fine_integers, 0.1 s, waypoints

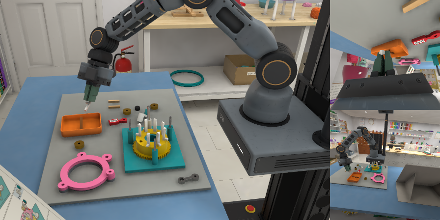R 612 -116 78, 31 41 -86, -91 39 -14, 5. Base. Camera 529 799 573, -15 -84 -52, -99 16 3
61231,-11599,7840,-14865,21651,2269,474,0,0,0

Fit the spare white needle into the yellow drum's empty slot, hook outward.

61749,-8690,8828,-16810,22301,606,0,-6,2,-9
